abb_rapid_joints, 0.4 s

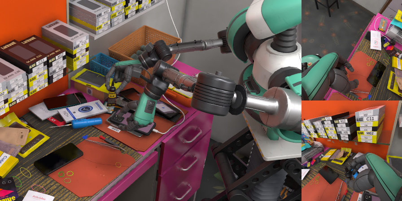R joints -9 54 2 127 30 -44 85, 498 -261 193, 44 58 -68, 83 -55 6, 16, tips 15 32 124, 24 63 125, 7 62 125, -10 43 56, -22 42 51. L joints 116 11 -116 105 -104 75 27, 494 -39 227, 59 -44 -67, -1 -84 54, 13, tips 15 -27 124, 15 -66 125, 7 -44 75, -10 -40 66, -21 -39 59. Torso joints 277. Camera 660 1196 1240, -16 -79 -60, -99 14 8
T_ROB_R: MoveAbsJ [-9.5,53.8,2.3,126.5,29.6,-43.8,84.9], vmax, fine, tool0;
T_ROB_R: g_MoveTo 15.8;
T_ROB_R: Set_thumb [14.7,31.7,124.3];
T_ROB_R: Set_index [24.1,63.1,124.6];
T_ROB_R: Set_middle [6.8,62.0,125.1];
T_ROB_R: Set_ring [-9.9,43.2,55.8];
T_ROB_R: Set_little [-22.0,41.8,50.9];
T_ROB_L: MoveAbsJ [116.3,11.0,-116.0,104.8,-104.3,74.7,27.1], vmax, fine, tool0;
T_ROB_L: g_MoveTo 13.1;
T_ROB_L: Set_thumb [15.1,-26.9,124.2];
T_ROB_L: Set_index [15.3,-66.0,125.1];
T_ROB_L: Set_middle [6.6,-43.9,74.6];
T_ROB_L: Set_ring [-10.1,-40.3,65.9];
T_ROB_L: Set_little [-21.1,-39.1,59.4];
Set_torso [277.0];

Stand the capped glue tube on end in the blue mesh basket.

T_ROB_R: MoveAbsJ [-10.9,41.9,5.8,132.6,10.1,-61.1,100.4], vmax, fine, tool0;
T_ROB_R: g_MoveTo 1.0;
T_ROB_R: Set_thumb [17.5,43.5,121.2];
T_ROB_R: Set_index [22.9,55.8,122.4];
T_ROB_R: Set_middle [6.5,58.4,123.8];
T_ROB_R: Set_ring [-10.1,42.6,56.4];
T_ROB_R: Set_little [-21.7,41.8,50.8];
T_ROB_L: MoveAbsJ [116.5,11.0,-116.0,104.9,-104.2,74.8,27.1], vmax, fine, tool0;
T_ROB_L: Set_thumb [15.2,-26.3,124.2];
T_ROB_L: Set_index [15.2,-66.3,125.1];
T_ROB_L: Set_ring [-10.2,-40.2,65.3];
T_ROB_L: Set_little [-21.6,-39.1,59.5];
Set_torso [276.0];
